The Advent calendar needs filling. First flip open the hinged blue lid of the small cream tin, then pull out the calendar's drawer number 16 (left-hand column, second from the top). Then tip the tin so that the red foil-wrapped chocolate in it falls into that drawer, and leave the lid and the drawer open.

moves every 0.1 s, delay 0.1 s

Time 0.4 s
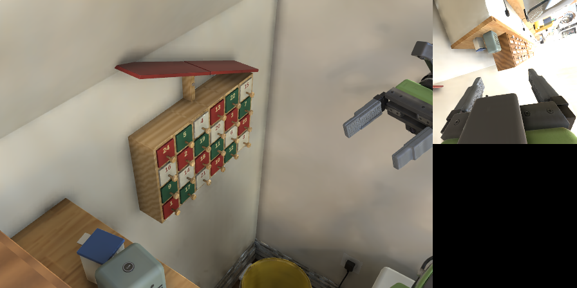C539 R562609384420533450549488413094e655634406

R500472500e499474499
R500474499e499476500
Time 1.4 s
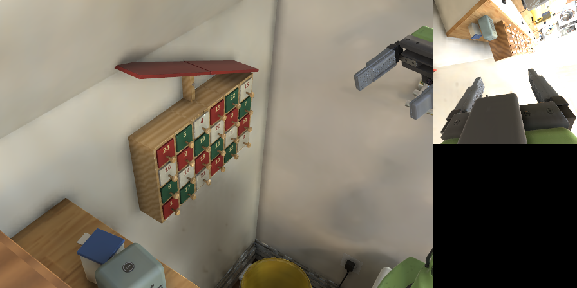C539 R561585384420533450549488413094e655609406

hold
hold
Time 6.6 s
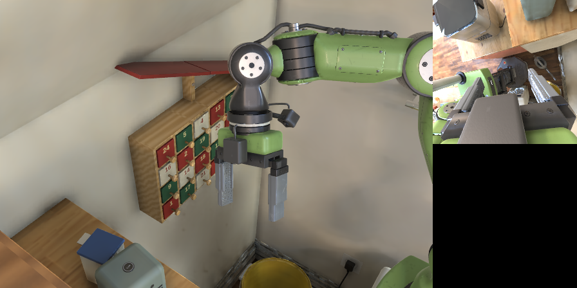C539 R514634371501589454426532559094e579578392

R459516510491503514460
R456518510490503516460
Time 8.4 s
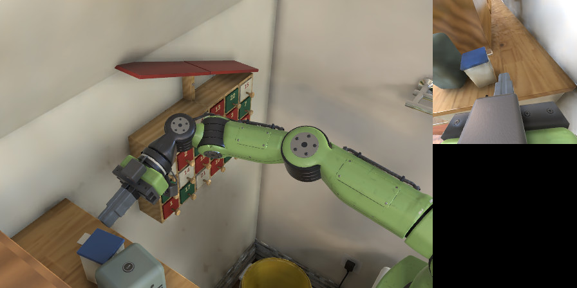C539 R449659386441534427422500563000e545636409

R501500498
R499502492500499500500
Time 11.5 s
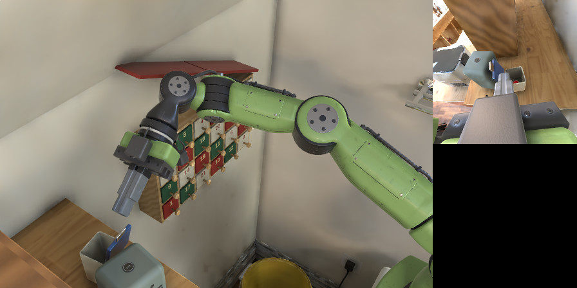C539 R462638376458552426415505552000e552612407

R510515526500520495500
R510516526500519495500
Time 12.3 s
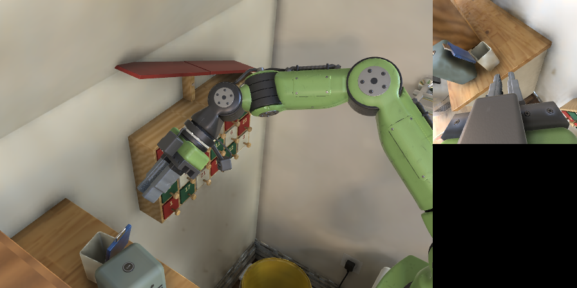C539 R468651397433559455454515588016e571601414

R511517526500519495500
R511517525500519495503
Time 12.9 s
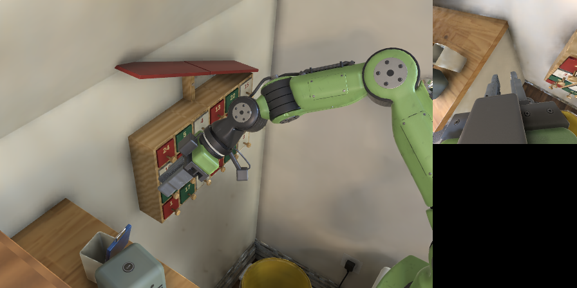C539 R475664415427567487499518598025e577596414

R512517525500519495500
R513516525500519495504
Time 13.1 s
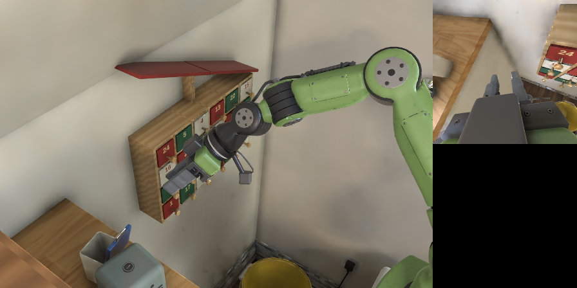C539 R477667420429570497514518597028e576596413

R513517525500519495500
R513516525500519495503
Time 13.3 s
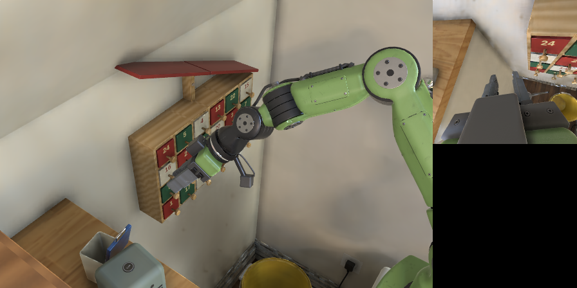C539 R480671426432573507528518594032e575596412

R514516525500519495500e492505500
R513515524500518495500
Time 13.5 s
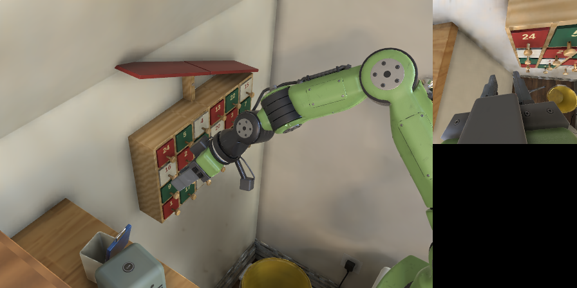C539 R482675431436575516541516590035e574597412

R510512518500514496500
R507507512501510498500
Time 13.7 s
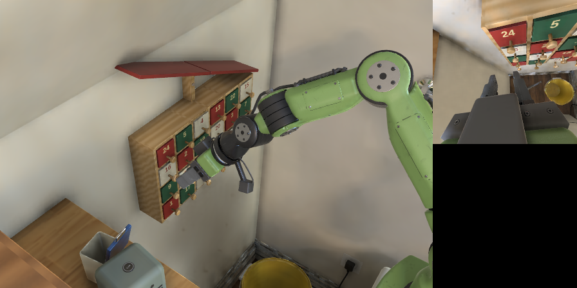C539 R485678436441577523553515584035e572598412

R505503506501505499500
hold
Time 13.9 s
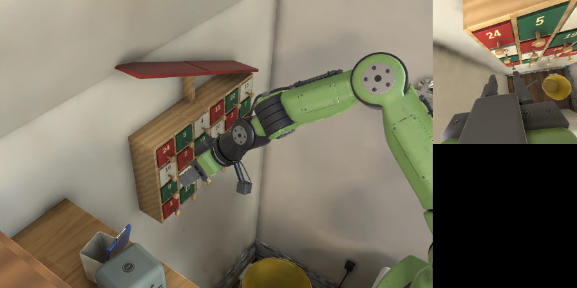C539 R486680438443578527557514581035e572598412

hold
hold
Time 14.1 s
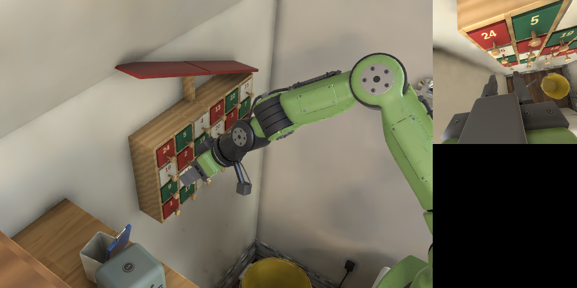C539 R486680439444578528558514580035e571598412

hold
hold
R500499499
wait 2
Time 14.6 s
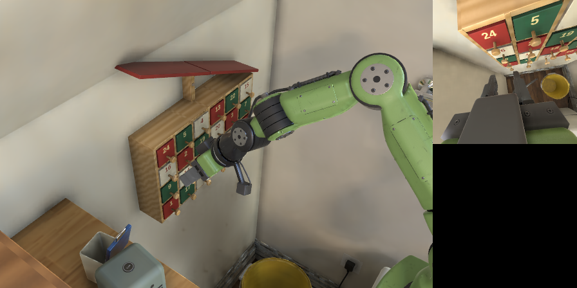C539 R486680439444578528558514580035e571598412

hold
R495506504
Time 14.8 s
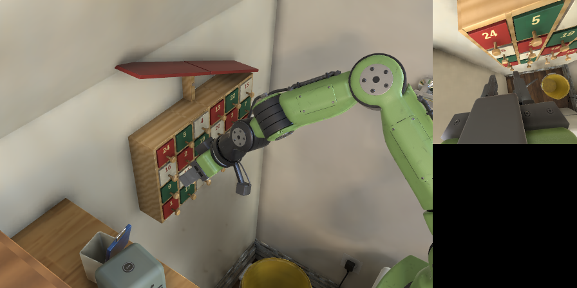C539 R486680438444578528558514580035e571598412

R489513508
R483518512499501500500
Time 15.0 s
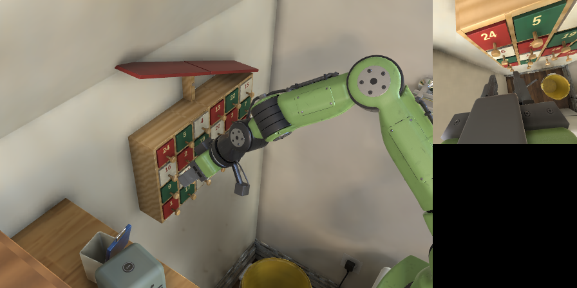C539 R483683440444578527558514580035e568601413

R482519513
R485515510500500500500
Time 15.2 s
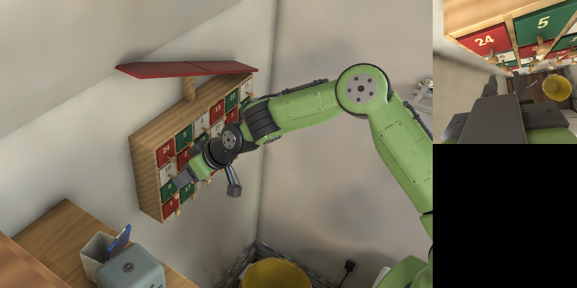C539 R479687443444578527559514580035e565606414

R490509507
R496503504
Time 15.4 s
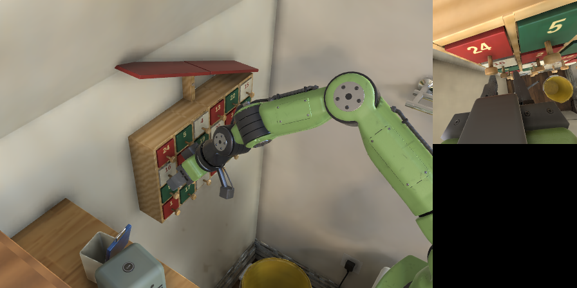C539 R477689444444578527559514580035e563608414

hold
R501498500
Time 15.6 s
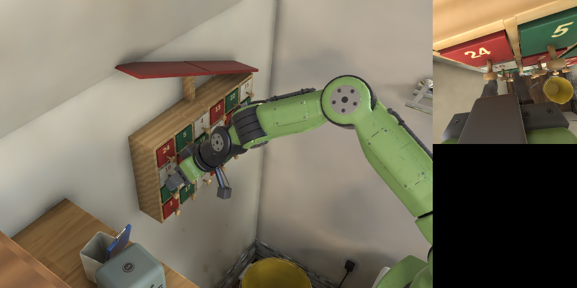C539 R476690445444578527558514580035e562610414

R501498499500500500465
hold
hold
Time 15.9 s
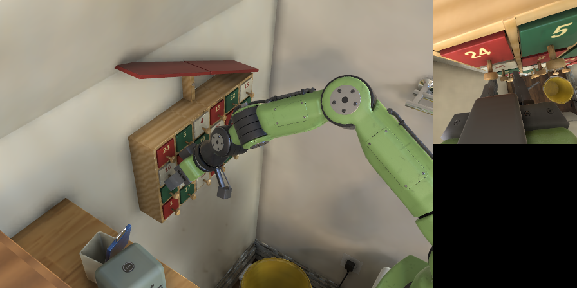C539 R476690445444578527558514580035e562610414

hold
hold
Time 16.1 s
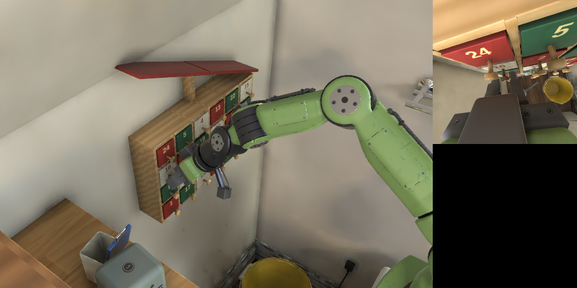C539 R476690445444578527558514580017e562610414

hold
R502499499
R508499495
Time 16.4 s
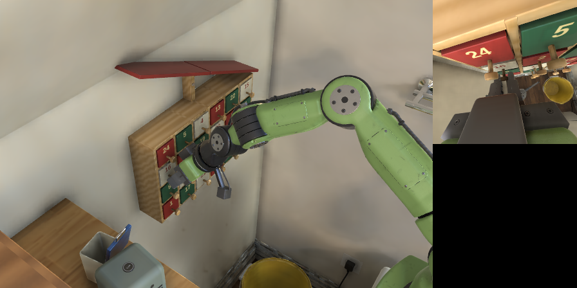C539 R476690445444578527558514580015e562610414

R515499490
R521498485
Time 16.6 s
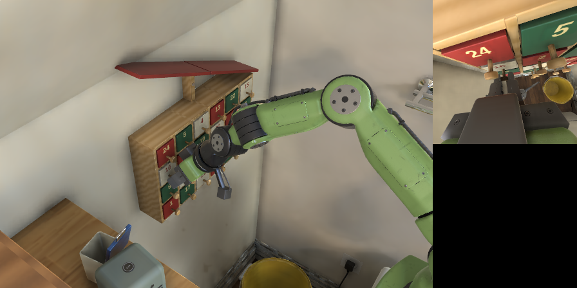C539 R476690444444578528558514580015e562609414

R523498484
R521498486
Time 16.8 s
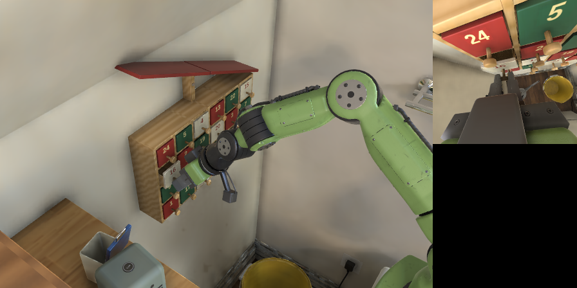C539 R480690442444578528559514580015e565607414

R517498489e510494502
R511498493
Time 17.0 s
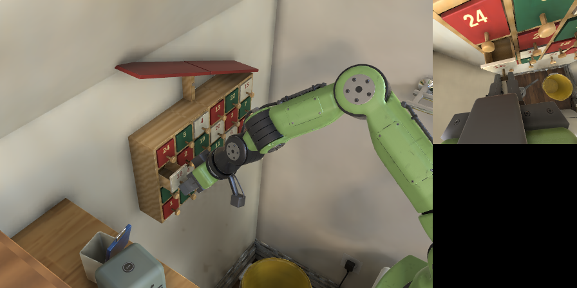C539 R484690439444578528559514580015e567604414

hold
hold
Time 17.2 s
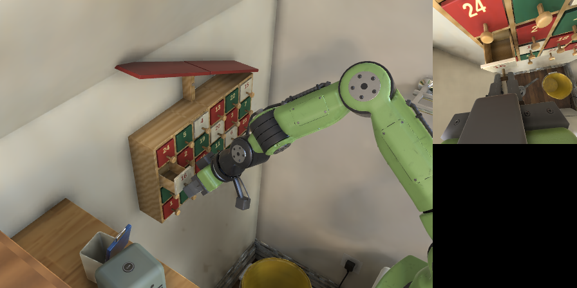C539 R486690437444578528559514580015e569604415

hold
R503498499500500500515
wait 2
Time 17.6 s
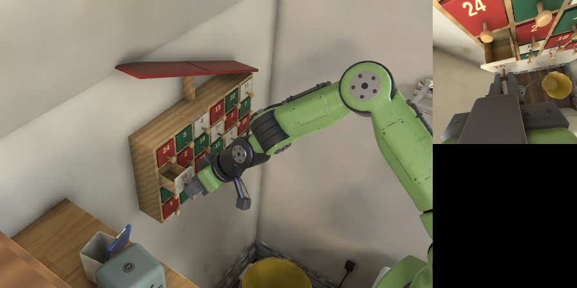C539 R486690437444578528559514580015e569603415

hold
hold
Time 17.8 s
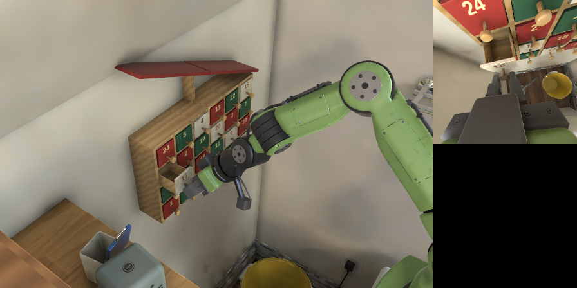C539 R487690437444578528559514580029e569603415

hold
R503495497
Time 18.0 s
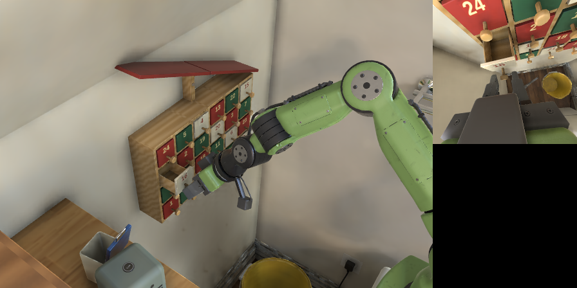C539 R487690437444578528559514580030e569603415

R509486491
R510479485500496501504
